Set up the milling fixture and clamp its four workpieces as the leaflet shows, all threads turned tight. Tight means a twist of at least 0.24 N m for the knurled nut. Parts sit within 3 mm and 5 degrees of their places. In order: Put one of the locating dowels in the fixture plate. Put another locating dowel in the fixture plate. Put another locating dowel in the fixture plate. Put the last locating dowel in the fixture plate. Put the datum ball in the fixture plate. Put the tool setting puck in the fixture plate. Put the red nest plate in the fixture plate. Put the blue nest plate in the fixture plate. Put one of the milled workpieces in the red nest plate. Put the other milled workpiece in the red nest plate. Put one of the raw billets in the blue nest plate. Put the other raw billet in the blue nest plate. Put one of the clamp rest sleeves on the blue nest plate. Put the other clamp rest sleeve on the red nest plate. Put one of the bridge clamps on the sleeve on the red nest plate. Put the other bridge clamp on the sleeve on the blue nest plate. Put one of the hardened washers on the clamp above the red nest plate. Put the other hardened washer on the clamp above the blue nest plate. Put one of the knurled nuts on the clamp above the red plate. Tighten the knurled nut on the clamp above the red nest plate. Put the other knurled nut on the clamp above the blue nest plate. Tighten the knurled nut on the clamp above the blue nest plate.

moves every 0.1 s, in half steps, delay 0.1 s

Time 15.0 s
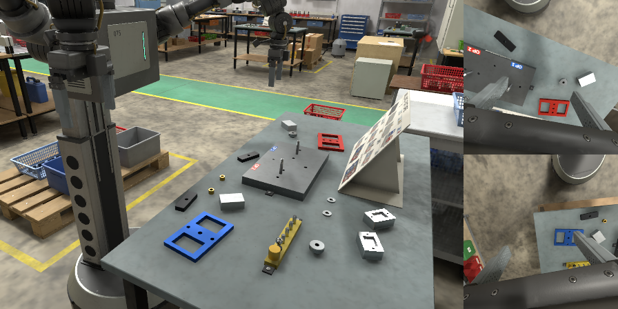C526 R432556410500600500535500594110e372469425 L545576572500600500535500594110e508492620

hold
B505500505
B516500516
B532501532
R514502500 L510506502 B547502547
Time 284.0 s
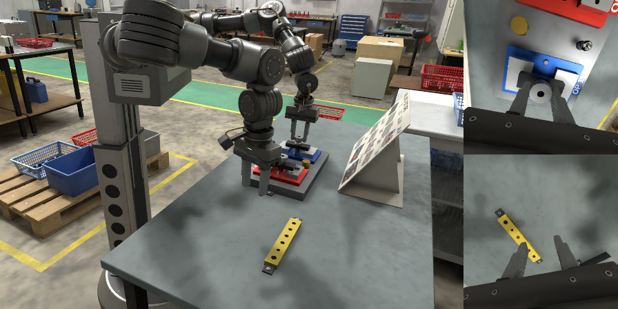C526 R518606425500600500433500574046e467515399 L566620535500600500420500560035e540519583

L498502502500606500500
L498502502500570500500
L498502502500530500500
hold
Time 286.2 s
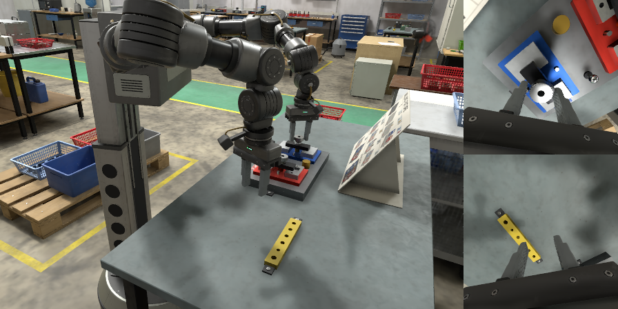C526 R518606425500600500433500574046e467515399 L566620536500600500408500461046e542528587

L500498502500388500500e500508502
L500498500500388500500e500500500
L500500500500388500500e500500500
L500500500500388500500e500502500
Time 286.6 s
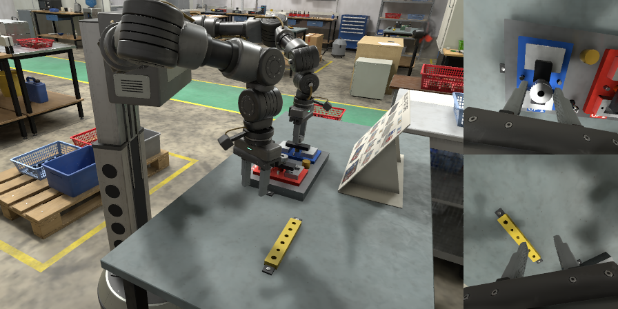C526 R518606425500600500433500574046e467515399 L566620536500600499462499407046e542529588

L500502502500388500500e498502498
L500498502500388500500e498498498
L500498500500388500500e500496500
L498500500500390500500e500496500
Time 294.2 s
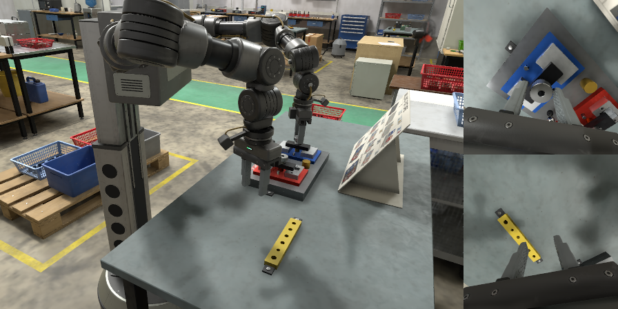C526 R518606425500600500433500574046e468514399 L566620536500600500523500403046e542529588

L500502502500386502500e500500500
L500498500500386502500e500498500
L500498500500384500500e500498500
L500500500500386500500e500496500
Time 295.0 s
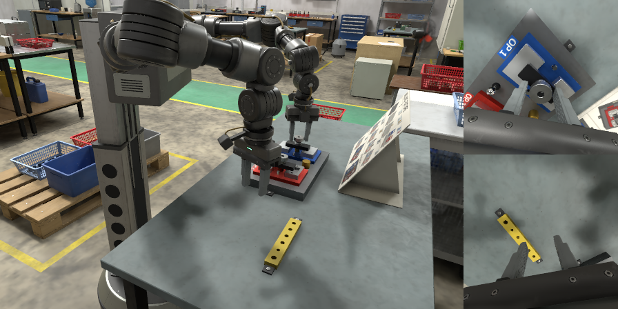C526 R518606425500600500433500574046e467515399 L566620536500600500596500527046e542529588

L498500500500386502500e500500500
L500498502500386500500e500498500
L500498500500394500500
L498502500500430500500
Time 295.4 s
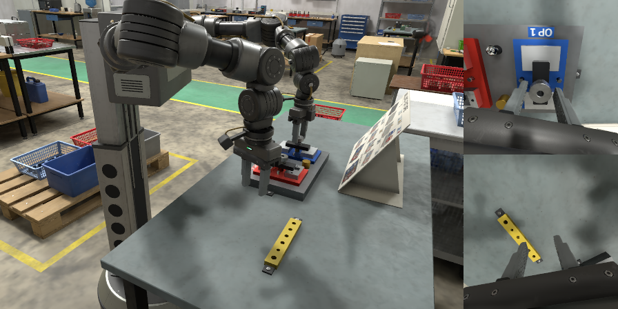C526 R518606425500600500433500574046e467515399 L566620536500600500549500587046e542530588

L500502500500470500500
L500500502
L500498500500500500460
L500500500500502500460
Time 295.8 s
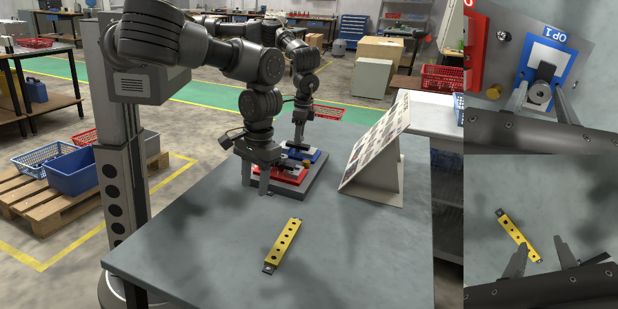C526 R518606425500600500433500574046e467515399 L566620536500600500537500593046e542531588

L500500500500502500460
L500500500500500500460
L500500502
hold
L500500502500508500500
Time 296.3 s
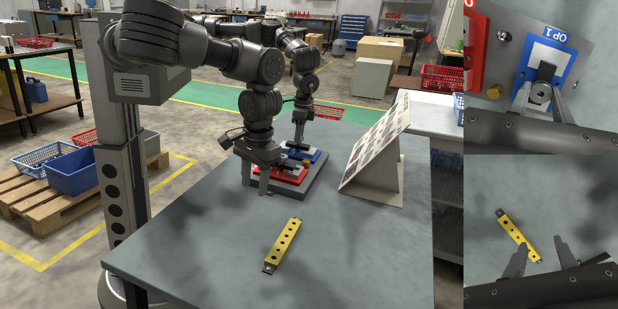C526 R518606425500600500433500574046e467515399 L566620536500600500538500593035e542531588

L500500502500544500500
L500500502500586500500
L500500502500610500500e496470494
L500500502500616500500
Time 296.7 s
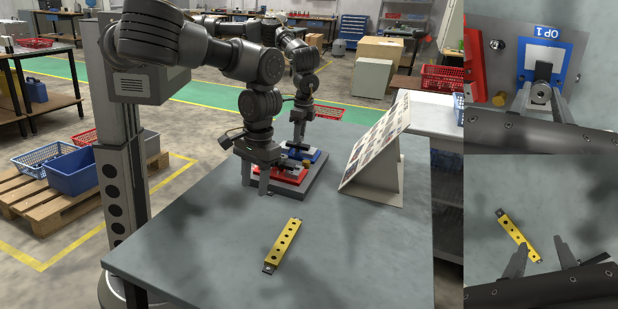C526 R518606425500600500433500574046e467515399 L566620536500600500570500571035e542528587

L500500502500616500500
L500500502500614500500
L500500502500614500500e492468486
L498500502500616500500
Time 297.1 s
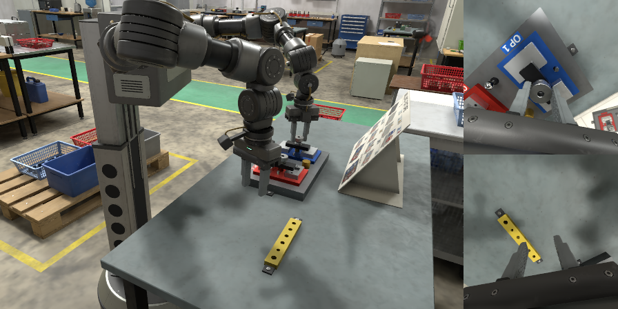C526 R518606425500600500433500574046e467515399 L566620536500600500600500499035e541522585

L498500502500616500500e494480488
L498500502500616500500e496488492
L498500502500616500500e498494496
L498500502500614500500e500502498
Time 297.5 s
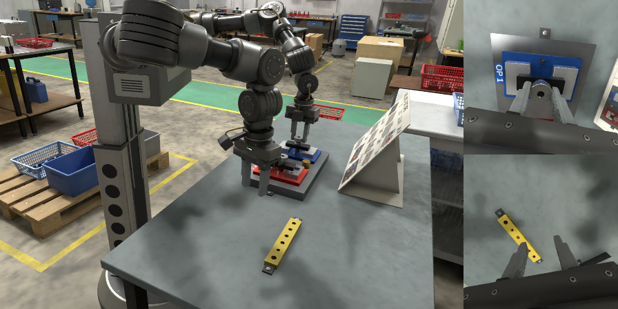C526 R518606425500600500433500574046e467515399 L566620536500600500568500427035e540519584

L498500502500614500500e502506502
L498500502500616500500e500500500
L498500502500614500500e500500500
L498500502500614500500e502506504
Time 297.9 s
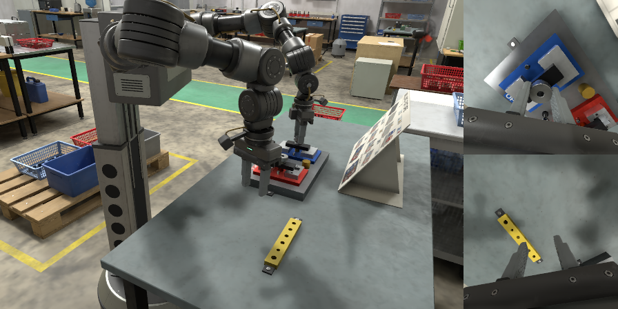C526 R518606425500600500433500574046e467515399 L567620535500600500494500400035e540519583

L498500502500614500500e502504506
L498500502500616500500e500500502
L498500502500616500500e500500500
L498500502500614500500e500498502
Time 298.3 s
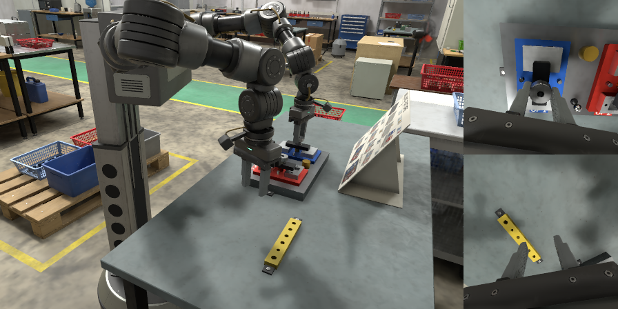C526 R518606425500600500433500574046e467515399 L566620535500600500424500435035e540520583

L498500502500614500500e500496504
L498500502500616500500e500498502
L498500502500616500500e502502506
L498500502500614500500e502504504
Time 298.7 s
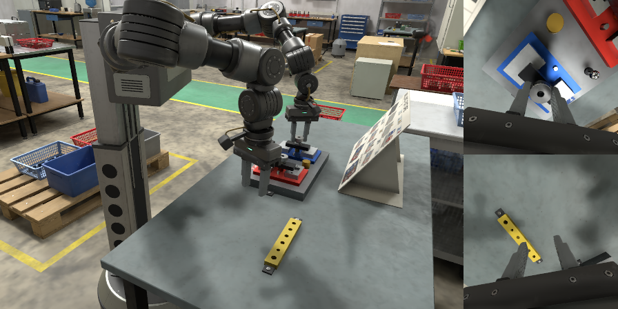C526 R518606425500600500433500574046e467515399 L566620535500600500400500510035e540519583

L500500502500614500500
L500500502500614500500
L500500502500616500500
L500500502500608500500
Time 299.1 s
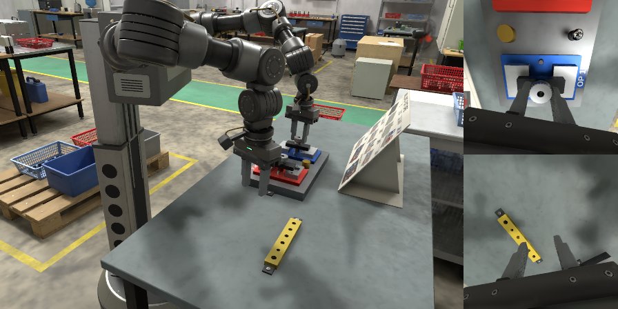C526 R518606425500600500433500574046e467515399 L566620535500600500438500578035e539516582

L500500502500570500500
hold
hold
hold
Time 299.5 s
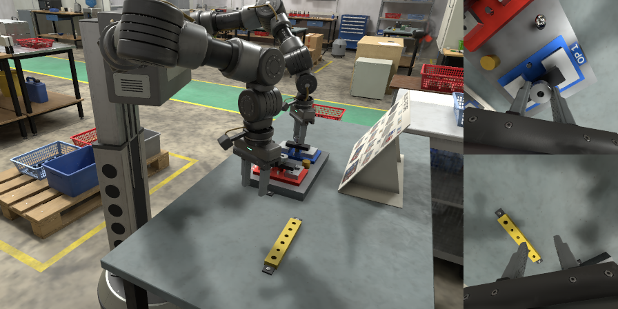C526 R518606425500600500433500574046e467515399 L566620535500600500475500597035e538514580

L500500502500500500511
hold
hold
hold
L500500500500476500500
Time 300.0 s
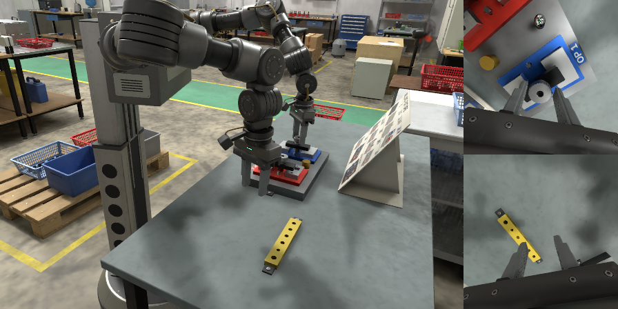C526 R518606425500600500433500574046e467515399 L566620536500600500475500597046e538514580

L500500500500434500500
L500500500500400500500
L500500502500386500500
L500500500500386500500
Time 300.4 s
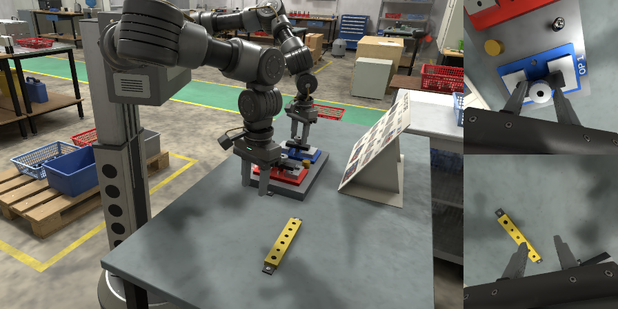C526 R518606425500600500433500574046e467515399 L566620536500600500432500573046e540518583

L498500500500386500500
L500500500500386500500
L500500500500386500500
L500500500500388500500
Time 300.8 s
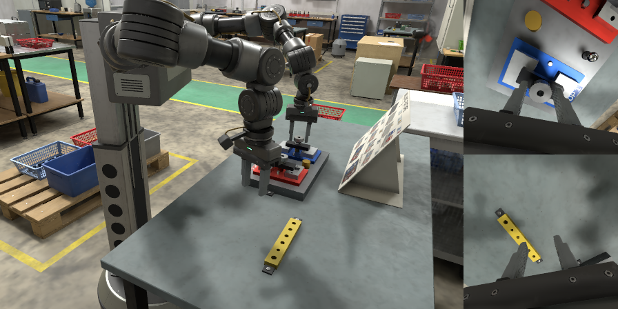C526 R518606425500600500433500574046e467515399 L566620536500600500400500502046e541524586

L500500500500386500500
L498500500500386500500
L498500502500386500500e502516506
L500500502500386500500e500504502
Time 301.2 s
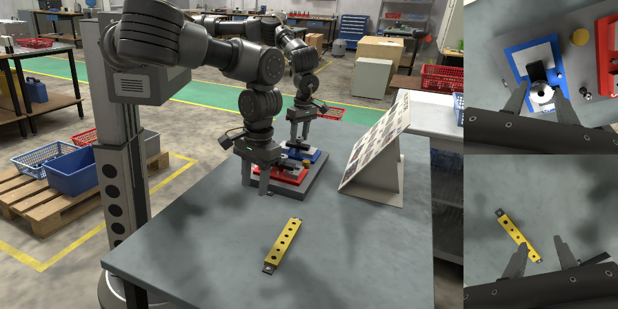C526 R518606425500600500433500574046e467515399 L566620536500600500429500430046e542529588

L500498500500386500500e500498500
L500498500500386500500e498498496
L500500500500386500500e500500498
L500502502500386500500e500502500
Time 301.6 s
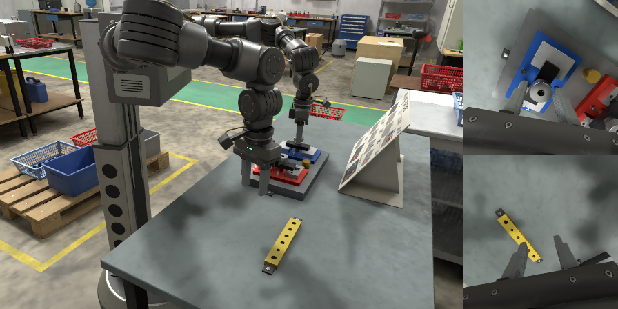C526 R518606425500600500433500574046e467515399 L566620536500600500501500400046e542529588

L500500500500386500500e500498500
L500500502500386502500e500500500
L500498500500386500500e498498496
L500498500500386500500e500502500
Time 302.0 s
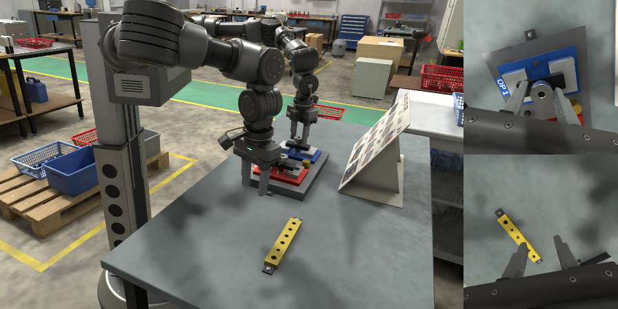C526 R518606425500600500433500574046e467515399 L566620536500600500572500431046e542529588

L498502500500388500500e500504500
L500500500500386500500e502498502
L500500500500386500500e498500496
L500500500500386500500e500498500
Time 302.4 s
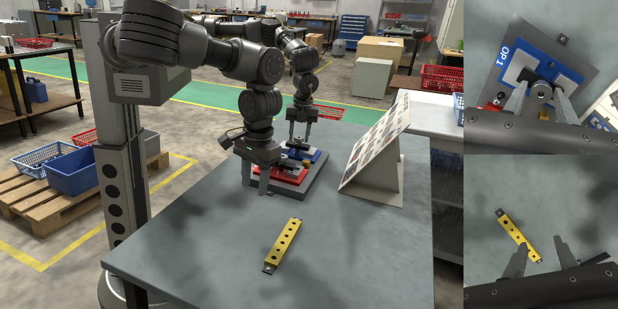C526 R518606425500600500433500574046e467515399 L566620536500600500600500503046e542529588

L500498500500386500500e500498500
L500498502500386502500e500500500
L498500500500386502500e500502498
L498502500500410500500
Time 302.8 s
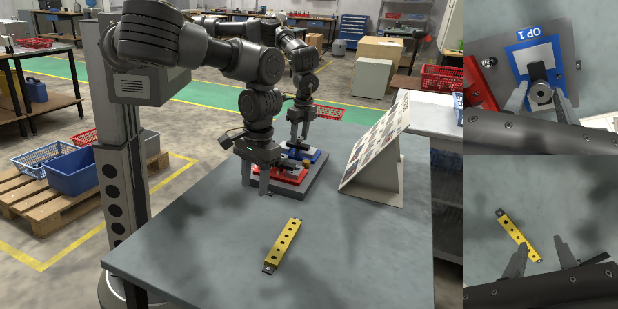C526 R518606425500600500433500574046e467515399 L566620536500600500574500567046e542529587

L500500500500452500500
Le500494500
hold
L498500500500502500460
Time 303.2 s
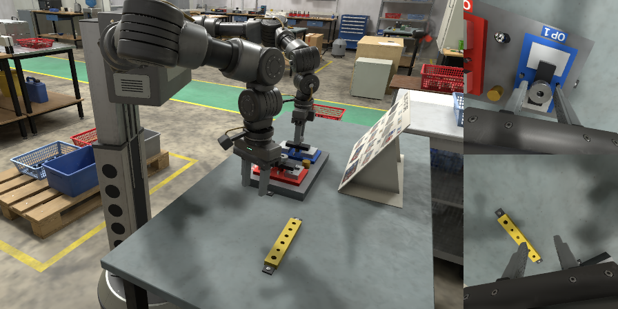C526 R518606425500600500433500574046e467515399 L567620536500600500541500591046e542529587

L498500500500502500460
L500500500500500500460
L500498500500500500460
L500498502500500500490
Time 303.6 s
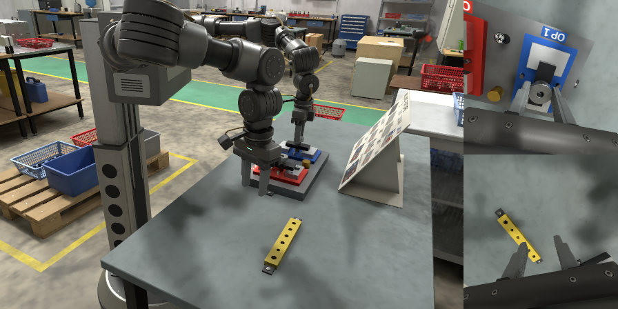C526 R518606425500600500433500574046e467515399 L566620536500600500541500591035e542529587

L500498502500500500490
L500500502500524498490
L500500502500566498500
L500500500500602500500
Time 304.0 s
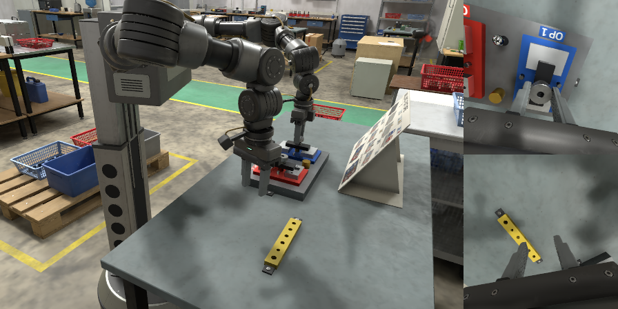C526 R518606425500600500433500574046e467515399 L566620536500600500559500581035e542528587

L500500500500614500500
L500500500500616500500e494470490
L500500500500614500500
L500500500500616500500
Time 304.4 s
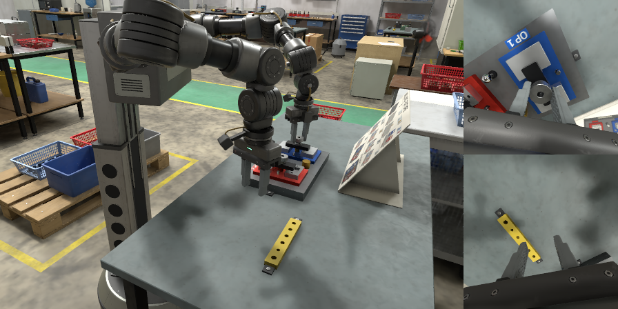C526 R518606425500600500433500574046e467515399 L566620536500600500599500515035e541523585

L500500500500616500500
L498500500500614500500
L498500500500614500500e498494498
L498500500500616500500e502506504
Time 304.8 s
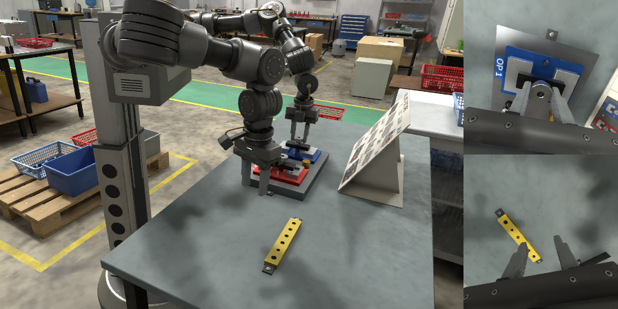C526 R518606425500600500433500574046e467515399 L567620536500600500585500447035e540519584

L498500500500614500500e502504506
L498500500500614500500e500498502
L498500502500614500500e500500500
L498500502500616500500e502504506
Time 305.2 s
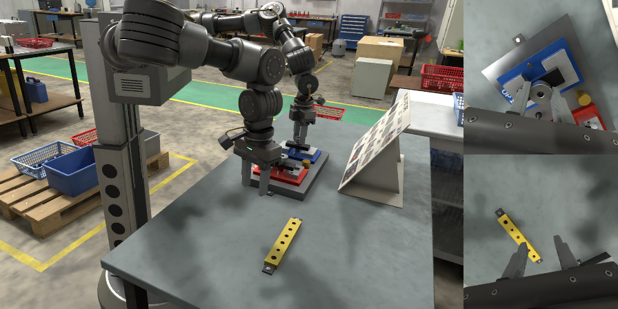C526 R518606425500600500433500574046e467515399 L567620536500600500511500401035e540520583

L496500502500614500500e502504504
L496500502500614500500
L496500502500614500500e500498500
R500500502 L498500504500616500500e502502506
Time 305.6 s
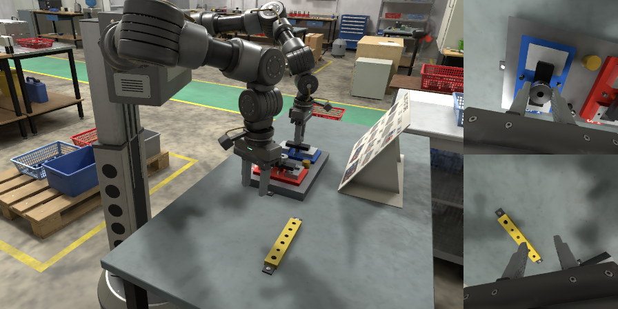C526 R518606425500600500433500574046e467515399 L567621535500600500435500424035e540519583

L498500504500614500500e502502506
L498500504500614500500e500498502
L498500504500614500500e500498502
L498500506500616500500e502502504
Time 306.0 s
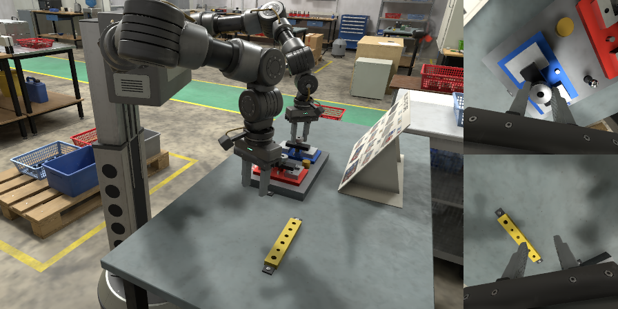C526 R518606425500600500433500574046e467515399 L566621535500600500400500493035e540519583

L498500506500614500500e502502504
L500500506500614500500e502504504
R498498502 L500500506500614500500
L500500504500616500500
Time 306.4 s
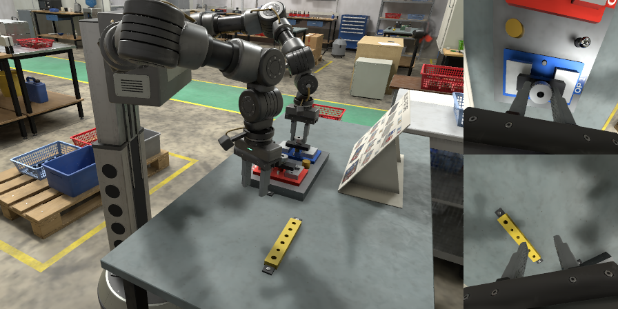C526 R518606425500600500433500574046e467515399 L566621535500600499426500567035e540519583

R498498500 L500500504500614500500
L500500504500592498500
L500500504500548498500
hold
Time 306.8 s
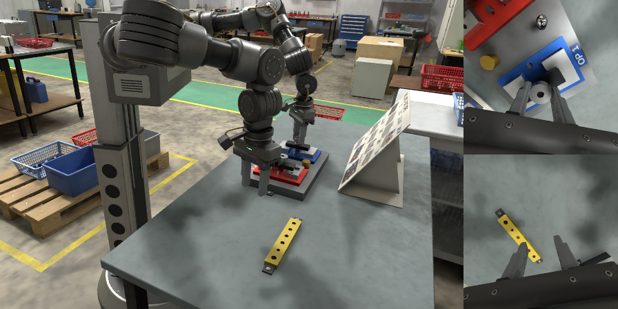C526 R518606425500600500433500574046e467515399 L566621535500600500478500598035e538515581

L500498502500500500500
hold
hold
L500498502500500500511
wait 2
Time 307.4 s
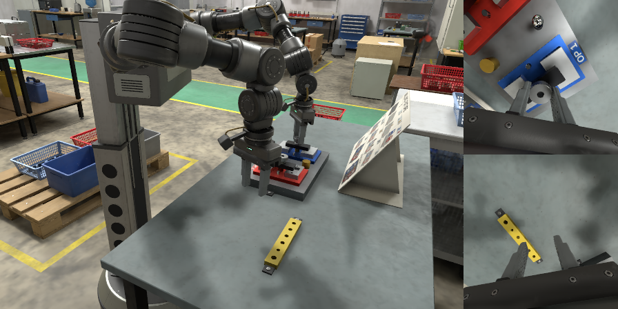C526 R518606425500600500433500574046e467515399 L566621535500600500479500598035e538515581

hold
L500500502500492500500
L500500500500454500500
L500500500500414500500
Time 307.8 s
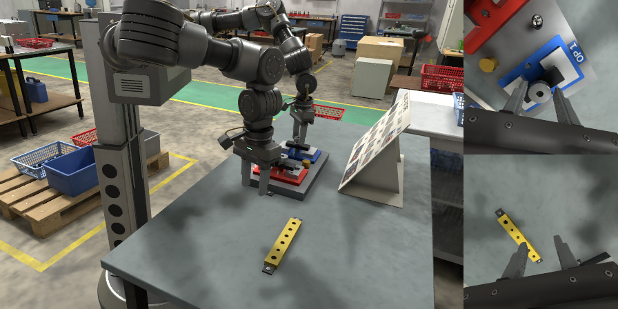C526 R518606425500600500433500574046e467515399 L566620536500600500474500597046e539516582

L500500500500390500500
L500502502500384500500
L500500500500386500500
L500500500500384500500
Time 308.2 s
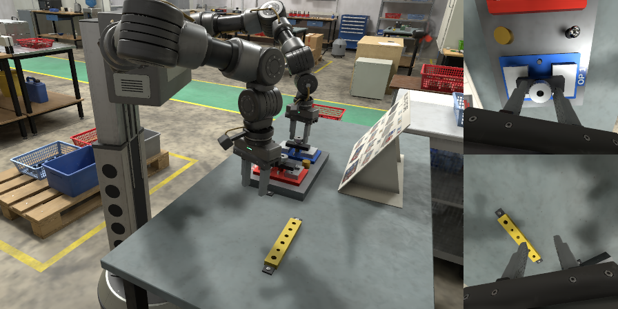C526 R518606425500600500433500574046e467515399 L566621536500600500415500553046e541521585

L500500500500386500500
L500500500500384500500
L500500500500386500500
L500500500500384500500
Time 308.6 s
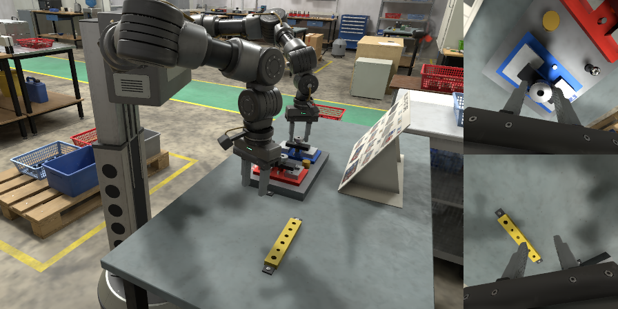C526 R518606425500600500433500574046e467515399 L566620536500600500403500475046e542527587

L500500502500386500500e502516504
L500500502500386500500
L500500500500386500500e500500500
L498502500500386500500e498496496
